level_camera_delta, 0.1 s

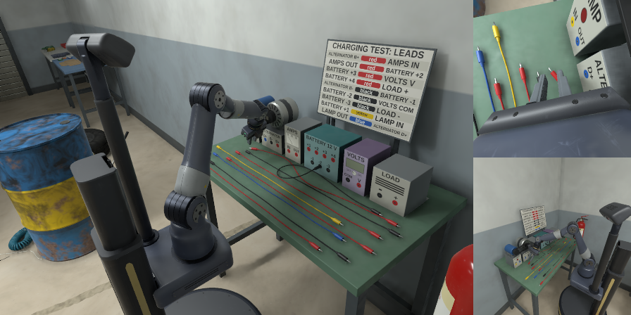R 7 663 1354, -14 85 50, 81 -20 56, 22. Base. Camera 723, -5 48 87, 100 10 0

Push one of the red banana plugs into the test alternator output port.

R500503500500500500500 B500500500
